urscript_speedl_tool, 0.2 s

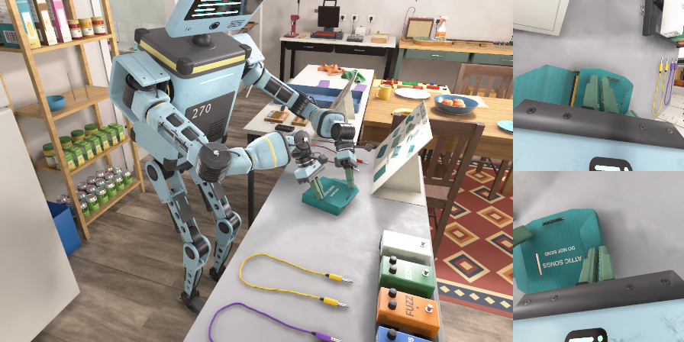R 227 662 980, 41 87 -27, -60 3 -80, 5. L 352 663 1044, 9 72 -68, -49 -57 -66, 5. Base. Camera 716, 0 50 87, 100 0 0

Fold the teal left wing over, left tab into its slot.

speedl(in_tool([0.024, -0.002, -0.017, 0.53, 0.00, 0.30]), a=5) # right
rq_move(238) # right
speedl(in_tool([-0.002, -0.027, -0.067, 0.24, -0.17, 0.10]), a=5) # left
rq_move(237) # left
set_base([0.000, 0.000, 0.00])
